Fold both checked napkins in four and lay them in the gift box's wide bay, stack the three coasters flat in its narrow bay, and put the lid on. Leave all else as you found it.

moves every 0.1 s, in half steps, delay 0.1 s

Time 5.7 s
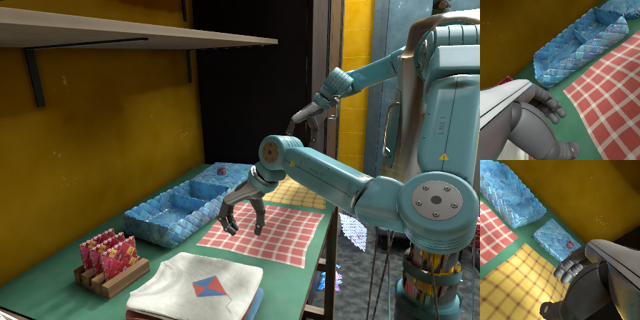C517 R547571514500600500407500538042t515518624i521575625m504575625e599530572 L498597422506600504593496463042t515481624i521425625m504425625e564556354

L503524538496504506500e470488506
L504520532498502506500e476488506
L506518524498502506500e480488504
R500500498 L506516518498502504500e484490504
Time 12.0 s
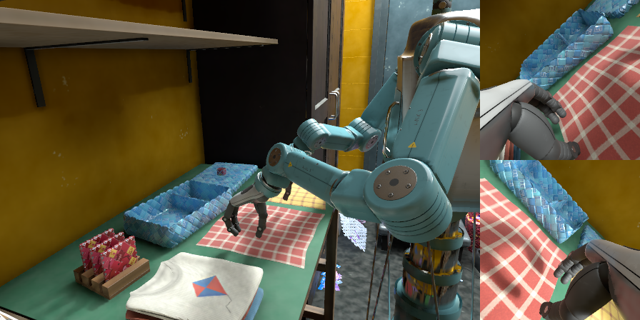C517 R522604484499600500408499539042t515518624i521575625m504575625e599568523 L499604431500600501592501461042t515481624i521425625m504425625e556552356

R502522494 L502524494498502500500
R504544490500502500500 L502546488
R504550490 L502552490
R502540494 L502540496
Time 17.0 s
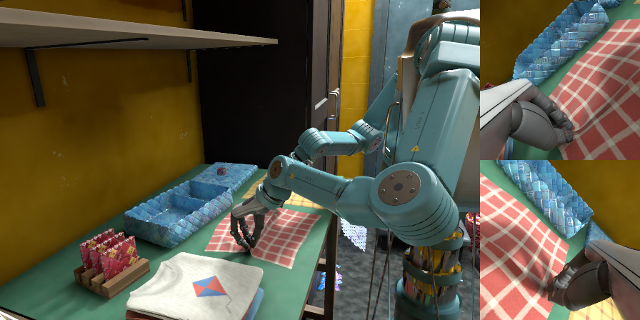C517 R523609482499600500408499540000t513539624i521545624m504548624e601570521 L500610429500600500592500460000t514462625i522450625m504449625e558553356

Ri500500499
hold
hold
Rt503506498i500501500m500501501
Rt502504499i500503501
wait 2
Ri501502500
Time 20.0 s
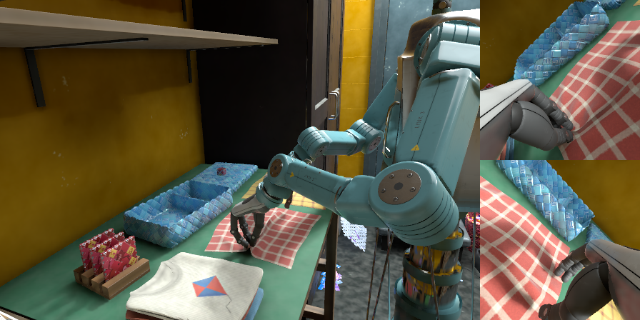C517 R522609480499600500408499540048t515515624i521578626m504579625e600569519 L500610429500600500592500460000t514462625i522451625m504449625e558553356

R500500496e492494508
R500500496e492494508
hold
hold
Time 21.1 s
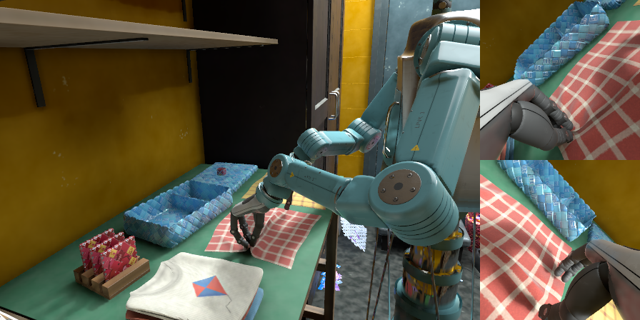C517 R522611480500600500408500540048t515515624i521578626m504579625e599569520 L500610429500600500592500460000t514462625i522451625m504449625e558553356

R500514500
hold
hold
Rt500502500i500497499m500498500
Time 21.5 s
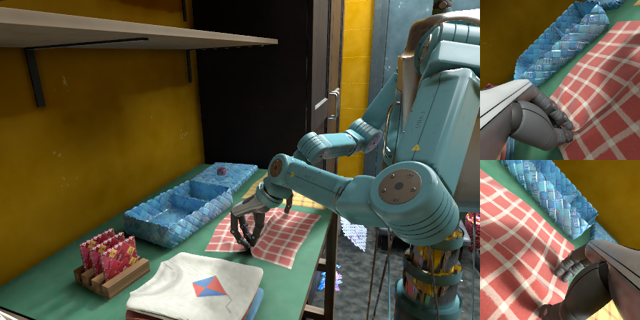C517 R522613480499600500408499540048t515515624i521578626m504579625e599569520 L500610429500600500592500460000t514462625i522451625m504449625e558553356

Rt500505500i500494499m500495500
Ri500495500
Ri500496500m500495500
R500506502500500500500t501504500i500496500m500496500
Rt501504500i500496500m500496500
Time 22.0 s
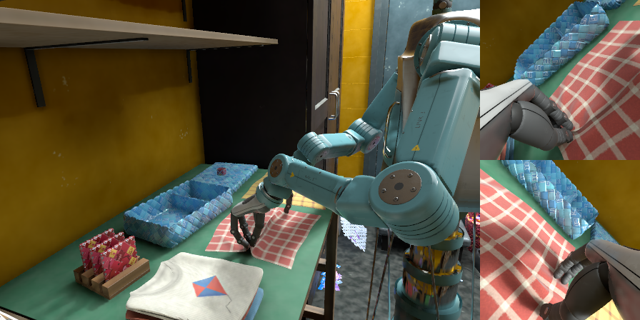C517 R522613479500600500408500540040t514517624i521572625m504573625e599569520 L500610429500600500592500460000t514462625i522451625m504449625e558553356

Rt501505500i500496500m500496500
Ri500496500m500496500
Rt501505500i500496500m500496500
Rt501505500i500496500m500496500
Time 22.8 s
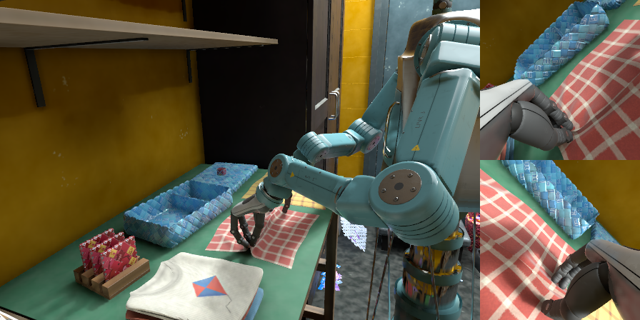C517 R522613479500600500408500540025t515523625i521562625m504563625e599569520 L500610429500600500592500460000t514462625i522451625m504449625e558553356

Rt501506500i500496500m500496500
Rt501507500i500496500m500496500
Rt501507499i500495500m500496500
Rt500507499i500495500m500496500
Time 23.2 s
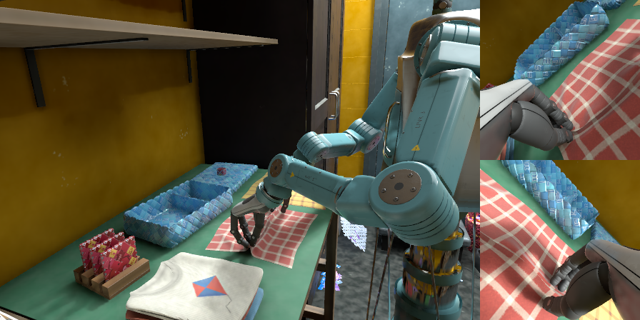C517 R522612479500600500408500540015t515528625i521558625m504559625e599569520 L500610429500600500592500460000t514462625i522451625m504449625e558553356

Rt500506500i500495500m500495500
Ri500495500m500495500
Rt500504500i500495500m500495500
Rt500506500i500495499m500495500
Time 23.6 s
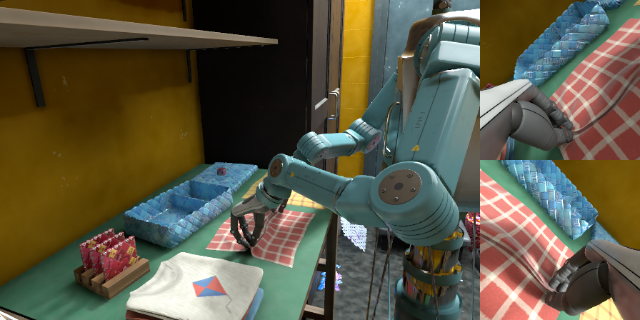C517 R522612479500600500408500540004t515534625i521552626m504553625e599569520 L500610429500600500592500460000t514462625i522451625m504449625e558553356

Rt500507500i500495499m500495500
Rt500503500i500499500m500499500
Rt501508498i499495498m500498499
Rt501513496i499491497m500496498
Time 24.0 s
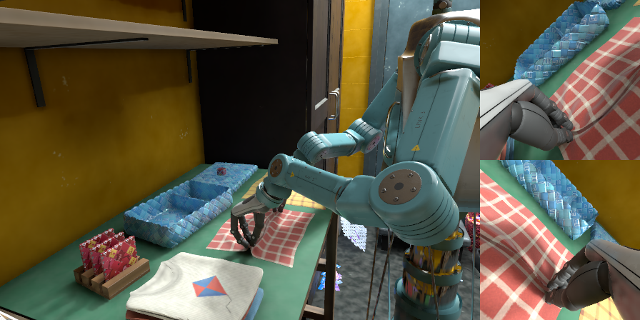C517 R522612479499600500408500540000t515535626i521549625m504550626e599569520 L500610429500600500592500460000t514462625i522451625m504449625e558553356

Rt501514496m500495498
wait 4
R502502502
R502496502
R500488502
R500482500
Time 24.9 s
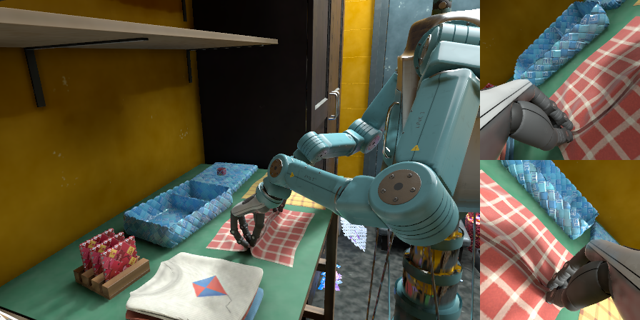C517 R522612480500600500408500540000t514536625i522550625m504549626e599569520 L500610429500600500592500460000t514462625i522451625m504449625e558553356

R500486500
R500494500
hold
hold
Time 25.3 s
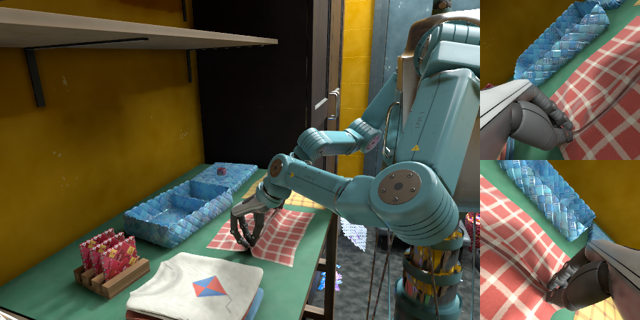C517 R522609480500600500408500540000t514536625i522550625m504549625e598568520 L500610429500600500592500460000t514462625i522451625m504449625e558553356

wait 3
R492472502 L492472502
R484440506e468476516 L482442502
R472416508500500502500e448458525 L470416504500500502500
R460406511502500504500e438444527 L460404505502500504500
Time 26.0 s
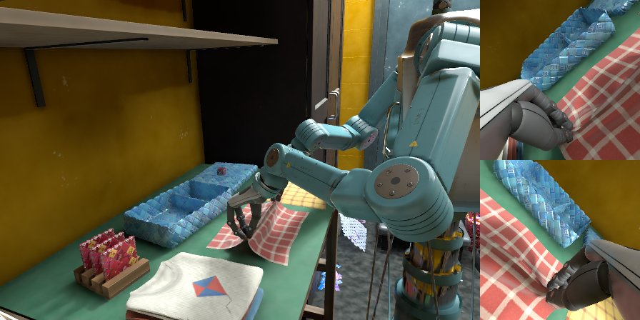C517 R518599481499600500408499540000t514536625i522550625m504549625e593564523 L496599430499600500592501460000t514462625i522451625m504449625e554550355

R448402511504500508500e434434525 L448402507504500510500
R440408511506500514500e434422525 L438408509506500516500
R436416511508500516500e438416525 L434416511508500518500
R442432509508500516500e446416521 L442432509508500516500
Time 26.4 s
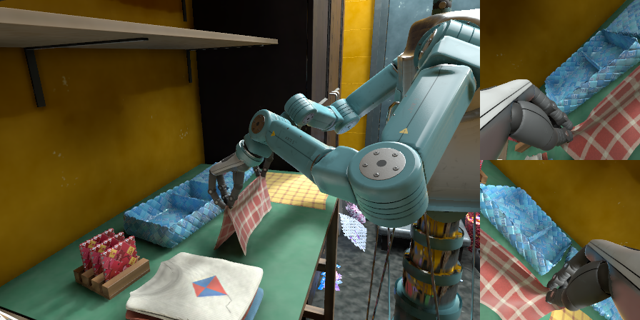C517 R506579483490599504409489540000t515536625i522550625m504549625e579548528 L484579432489599504591511460000t514462625i522451625m504449625e548545357

R478488498502500506500e472454514 L478490498504500506500
R518544486496500494500e502502504 L520546486498500494500
R546570479492500484500e518532496 L548570477492500484500
R556566475490500480500e522534494 L556566475490500480500
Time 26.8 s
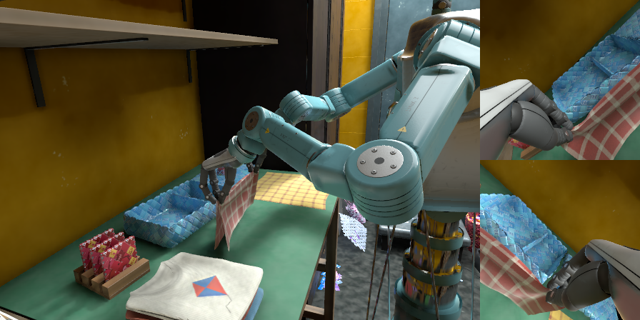C517 R507584481492600503409491540000t515536625i522550625m504549625e577545529 L485584429492600503591509460000t514462625i522451625m504449625e549545356

R560564475490500478500 L558564473490500478500
R560564475490500476500 L560562473490500476500
R560562473490500476500 L560562473488500476500
R558560473490500476500 L558562473488500476500
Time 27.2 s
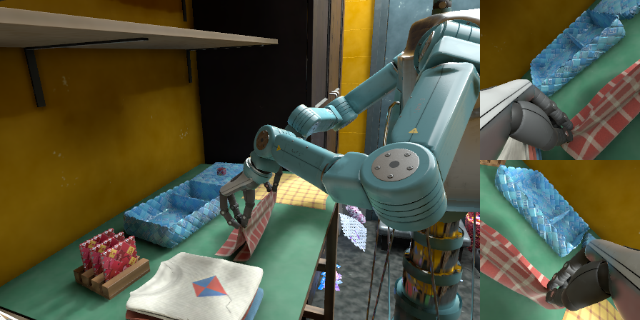C517 R521597475509600496409510540000t515536625i522550625m504549625e582552527 L498597424508600496591491460000t514462625i522451625m504449625e553546352

R554556475488500476500 L554556475488500476500
R548550479488500476500 L548550477488500476500
R542544483488500476500 L542544481490500476500
R536536484490500480500e508512494 L536536483490500478500
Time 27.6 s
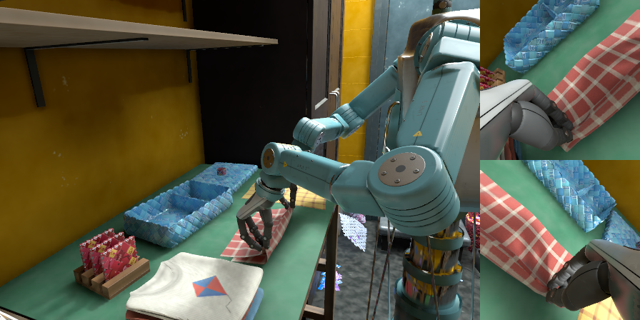C517 R532608470526596488412529538000t515536625i522550625m504549625e586558525 L510608419526596488588472462000t514462625i522451625m504449625e555547352

R522520490494500488500 L522522488
R508508496 L508508496498500496500
hold
R500500500
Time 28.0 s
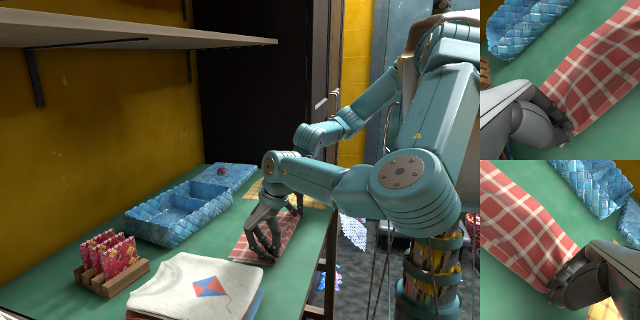C517 R535611469531594486414534538000t515536625i522550625m504549625e587558524 L513611417531594486586466462000t514462625i522451625m504449625e556547352

hold
R502498500m501497498 L500500500t502490497
R510496496t501505498i499500500m500504500 L508496496t502497498i499499500m500496500
R516488494t501491499i500516502m500518501 L516488492t501511500i500484502m500484501
R516466494504500506500t500482499i500525500m500523501 L516466494502500506500t501521500i500475500m500477500
R510446504506500512500t500480500i500524500m500517499 L510448506506500512500t500521501i500478500m500482500
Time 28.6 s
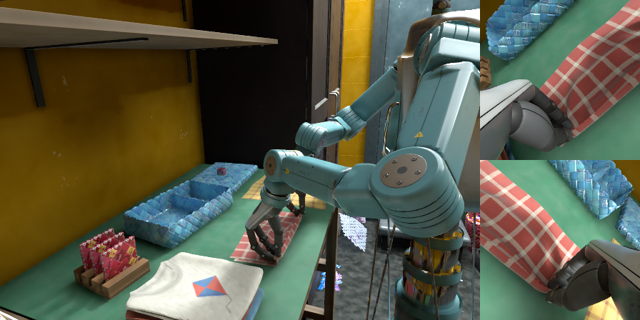C517 R537609468531594486414534538008t515534624i521556627m504559626e587559525 L515609416531594486586466463009t515465624i522443626m504440626e557545349

R511450538506500514500i500518498m500514499 L511452538508500514500i499485499m500487500
R515468576506498512500i500508498 L515466574506500514500e488532534
R519486602506500512500m500505500 L519484600504500512500e481556566
R520498610506500510500 L518498610504500510500
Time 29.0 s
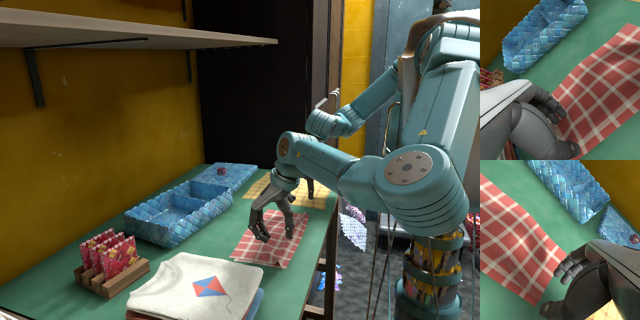C517 R540600478521597490411523539045t515517624i522577626m504576625e591558538 L517600427521597490589477461044t515482625i521424626m504423626e555550355

R522504612504500508500e555488597 L520506612504500508500
R522506612504500508500e559482595 L520506612504500510500
R520506614504500508500e567476589 L520504612506500510500
R520506614504500508500e573472581 L520504610506500510500
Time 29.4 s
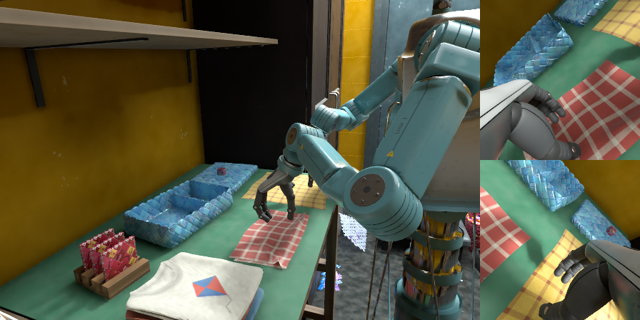C517 R544601502514599493409515539045t515516624i522577625m504577625e604554558 L521601451514599493591484461045t515483625i521423626m504423626e552562376

R522506612506500508500e577468575 L522506610504500510500
R522506612506500508500e579464569 L520506612504500510500
R520504614504500510500e581458561 L520504612504500510500
R522506612504500510500e581454555 L520506610506500510500
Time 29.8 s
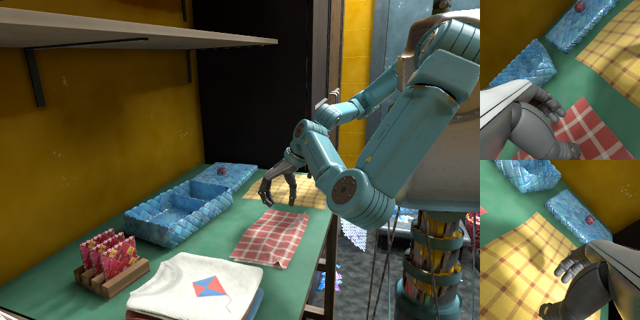C517 R548602527507600497409508540045t515516624i522577625m504577625e620547573 L525602474507600496592492461045t515483625i521423626m504423626e552568398

R523506608504500508500 L521506606506500508500
R519504600504500508500 L519504596504500508500
R513502578502500506500 L513502574504500508500
R511502552502500504500 L509502552
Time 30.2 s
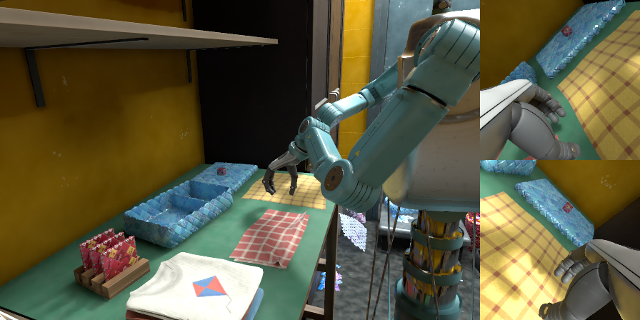C517 R551603549501600499408501540045t515516624i522577625m504577625e634538581 L528603496501600498592498461045t515483625i521423626m504423626e555568416

R506502526 L504502526
hold
hold
R500500500
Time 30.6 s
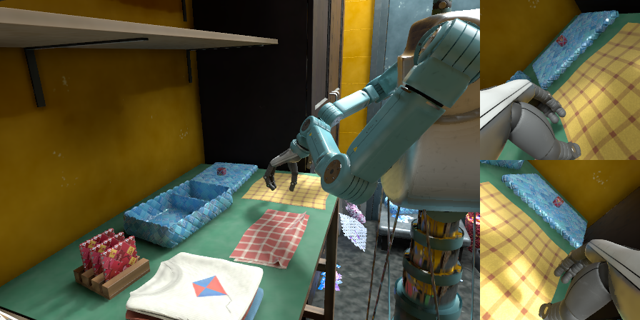C517 R552603554500600500408500539045t515516624i522577625m504577625e636537582 L529604501500600499592500461045t515483625i521423626m504423626e556568419

hold
hold
R500524498 L502524500500502500500
R502546498 L502546498e504506490
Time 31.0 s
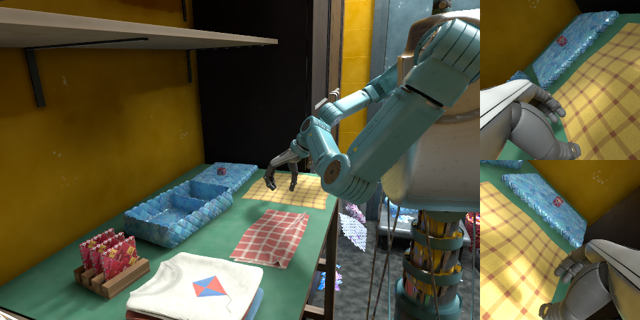C517 R552605554500600500408500540045t515516624i522577625m504577625e636537581 L529605501500600500592500460045t515483625i521423626m504423626e556568418

R502552498 L502552498
R500540500 L500540500
R500524500 L500524500
hold
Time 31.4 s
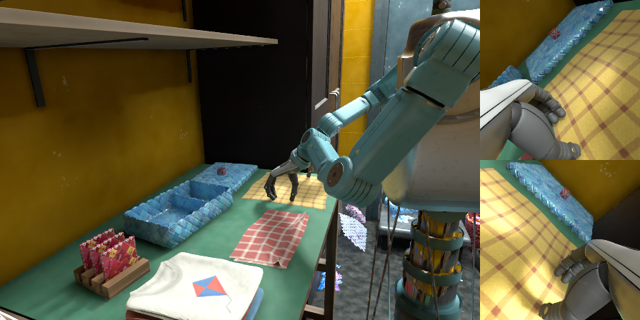C517 R553613554500600500408500540046t515516624i522577625m504576625e636541579 L529612501499600500592501460045t514483625i521424626m504423625e557569418

hold
Rt500504500i500498500m500498500 Lt501495500i501503500m500503500
Rt500506500i500496500m500496500 Lt501492500i501506500m500505500
Ri500496500
Ri500496500m500496500 Li500506500m500505500
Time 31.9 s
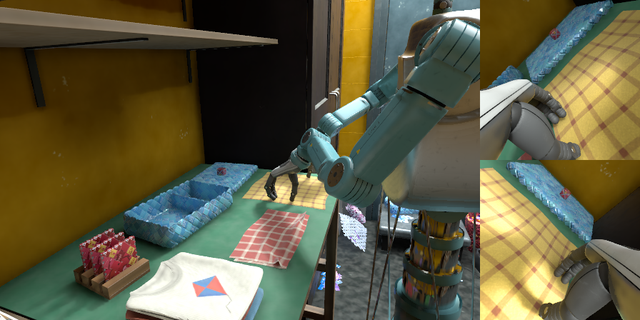C517 R553613554500600500408500540042t515518625i521575625m504574625e636541579 L529612501500600500592500460040t514481625i521427626m504426625e557569418

Rt500505500i500496500m500496500 Lt501494500i500506500m500505500
Rt500505500i500496500m500496500 Lt501493500i500506500m500505500
Rt500505500i500496500m500496500 Li500506500m500505500
Rt500506499i500496500m500496500 Lt501492499i500506500m500505500
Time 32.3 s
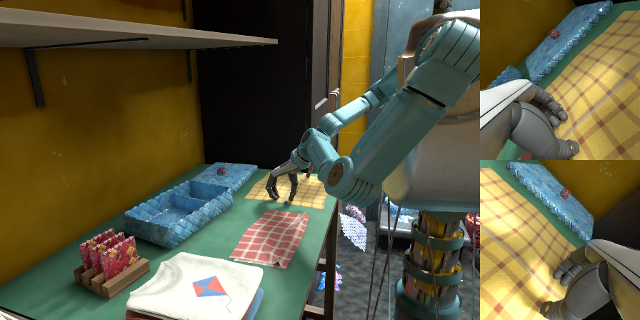C517 R553613554500600500408500540035t515520625i521570625m504569625e636541579 L529612501500600500592500460031t514478625i521433626m504432625e557569418

Ri500496500m500496500 Lt501491499i500506500m500505500
Rt500506500i500496500m500496500 Li500506500m500505500
Ri500496500m500496500 Lt500494500i500506500m500505500
Rt501504500i500496500m500496500 Lt500496500i500507500m500505500
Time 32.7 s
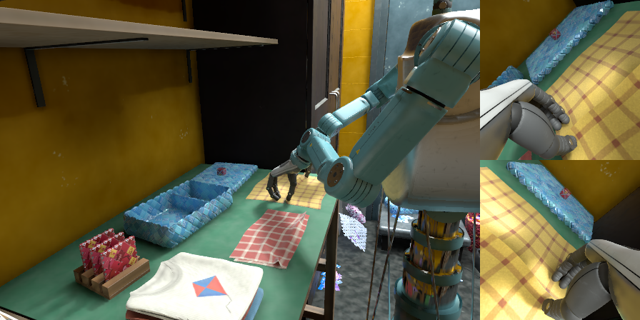C517 R552613554500600500408500540026t514524624i521565625m504565625e635541579 L529612501499600500592501460017t515470624i521439626m504438625e557569417

Rt501505500i500496500m500496500 Lt500496500i500501500m500505500
Rt501506500i500496500m500496500 Lt500495500m500505500
Ri500496500m500496500 Lt500494500m500505500
Rt500506500i500496500m500496500 Lt500494500m500505500
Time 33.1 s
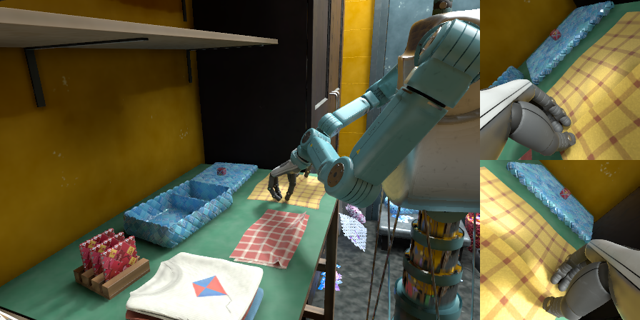C517 R553613554500600500408500540018t515527625i521560625m504560625e636541579 L529612501499600500592501460009t515467625i521442626m504444625e557569417

Rt500506499i500496500m500496500 L500512498t500493500m500506500
Rt500506499i500495500m500496500 Lt500492499m500506499
Rt500506500i500495500m500495500 Lt500491499m500506499
Ri500495500m500495500 Lt500490498
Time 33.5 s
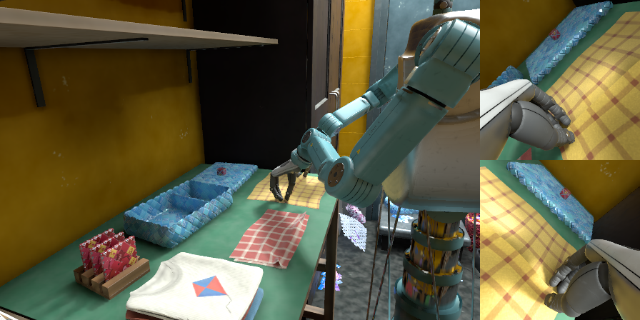C517 R553613554500600500408500540007t515533624i521555625m504555625e636541579 L530612501500600500592500460003t515464626i521441626m504449626e557569418

Rt500504500i500495500m500495500 Lt500492499i500502499m501502499
Rt501506500i500495499m500495500 Lt501491497i499506498m501503498
Rt501506500i500495499m500495500 Lt501487496i499508498m501505498
Rt501504499i499497499m500499500 Lt501486495
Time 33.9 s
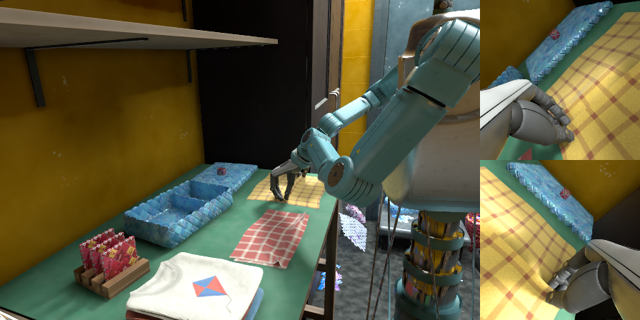C517 R553612554500600500408500540000t514535625i522551626m504550626e636541579 L530612501500600500592500460000t515462626i521444625m504449626e557569418

Rt501509497i499493497m500497498
Rt502514495i498490496m501495497 Li500505498
Rt502514496
hold
Rm500495498 Lm500505498
hold
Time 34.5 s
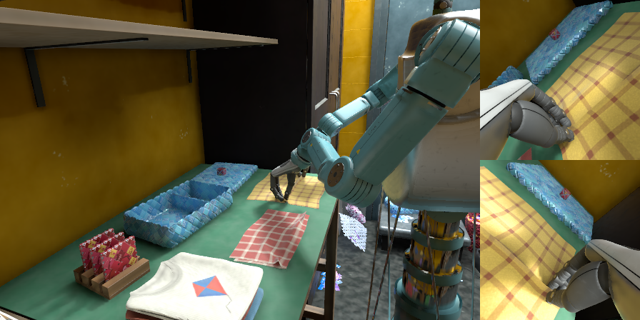C517 R552612554500600500408500539000t514536625i521550625m504549626e636541579 L529612501500600500592500460000t515462626i521446625m504451626e557569418

hold
R500502502 L498506498
R500496502 L498500498
R500488502 L498492498
R500482502 L500486498
R502486502 L500488498
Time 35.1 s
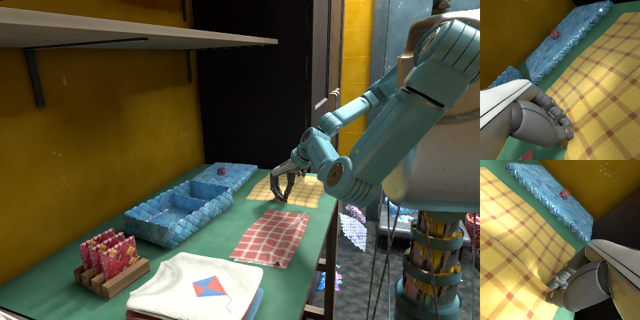C517 R553611554500600500408500540000t514536625i521550625m504549626e636540580 L529611501500600500592500460000t516460625i521446625m504452626e557569418

hold
hold
hold
R500500500
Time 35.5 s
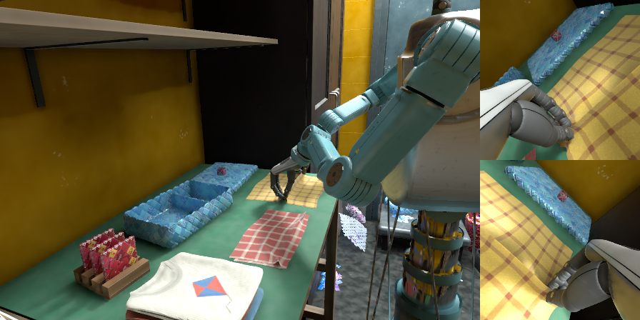C517 R553610554500600500408500540000t514536625i521550625m504549626e636540580 L529610501500600500592500460000t516460625i521446625m504452626e557569418

hold
Rt502511496i500494497m500497498 Lt500490496i500502499m501502498
Rt501503498i501503500m500506499 Lt500500498i500496500m500493499
Rt501494499i500514501m500515500 Lt499510499i500490500m500485500
Rt501490500i500517500m500515500 L500500500t499514500i500488501m500483500
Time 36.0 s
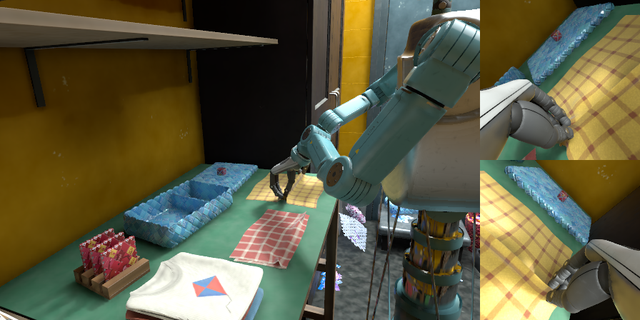C517 R553610554500600500408500540003t515537624i521553625m504555625e636540580 L529610501500600499592500460002t516461624i521442625m504445625e557569418

Rt500489501i500515500m500513500 Lt499514501m500487501
Ri500507500 Lt500507500m500493500
Rt500498500i500502500m500503500 Lt500503500
hold
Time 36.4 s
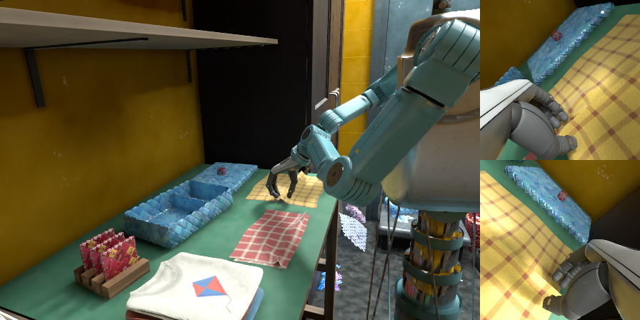C517 R553610554500600500408500540026t515526625i521567626m504568625e636540580 L529610501500600500592500460026t515473624i521433626m504432625e557569418

L500500500
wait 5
R498490500 L500488500
R498468500 L502468500
R484460498e486484508 L512460504
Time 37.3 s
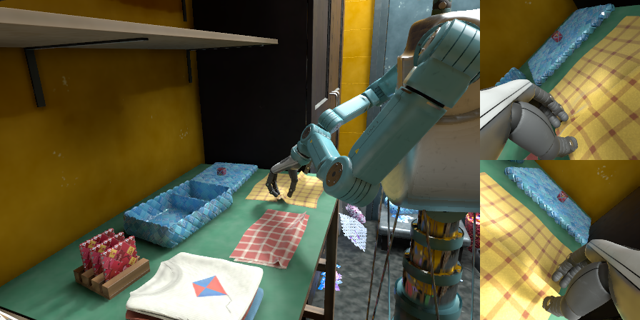C517 R552607554500600500408500540026t515527624i521567625m504568625e636539581 L529607501500600500592500460027t515474624i521433626m504432625e556569418

R460470493 L532468508m500501500
R432482489 L556484513
R410492485 L574494517e528508520
R398498483 L584500519e532506524
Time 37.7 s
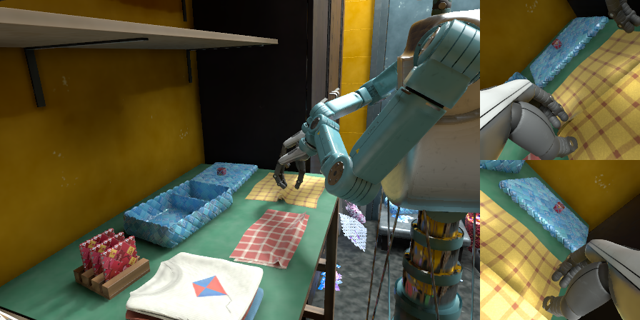C517 R540602552500600500408500540026t515527624i521567625m504568625e625540578 L540602503500600500592500460026t515474624i521433626m504433625e560570421

R394502481 L586504519e524502526
R416514485 L570514515e508496522
R452534491 L540534509e492494510
R482536498 L516538502e490494502
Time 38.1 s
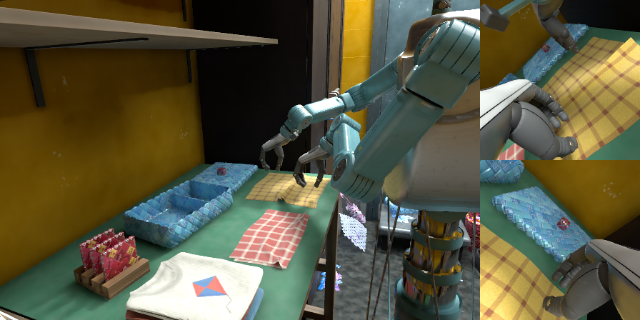C517 R522605548500600500408500540026t515527624i521567625m504568625e610545571 L554606507499600500592501460026t515474624i521433626m504433625e562569425

R496522498 L504522500
hold
L500500500
hold
R500508502 L500506502e494498500
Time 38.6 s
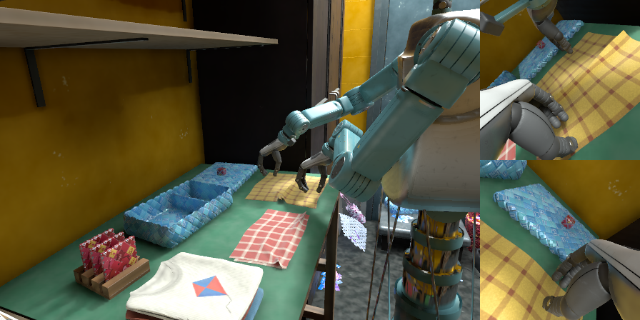C517 R522608548500600500408500540026t515527624i521567625m504568625e610546570 L554609507500600499592500460026t515474624i521433626m504433625e561569425

R500522502 L496520502e492496500
R498528502 L498526500e496498498
R494520502 L504520498
R490510504 L510510496
